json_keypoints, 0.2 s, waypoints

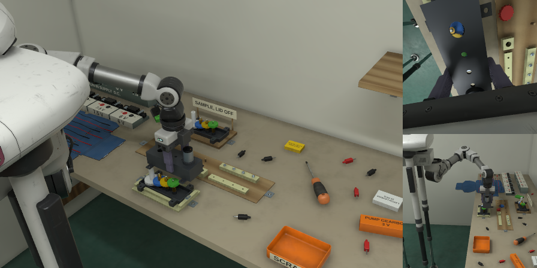R 635 -65 115, -1 -1 -100, 99 -14 0, 59. Camera -229 -677 892, 72 44 -55, 49 -87 -6
{"arm": {"points": [635.6, -63.6, 235.2, 596.0, -58.9, 115.4, 674.0, -70.1, 115.1]}}

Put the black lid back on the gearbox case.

{"arm": {"points": [620.7, -36.7, 228.2, 585.5, -32.5, 108.5, 653.6, -42.2, 107.9]}}
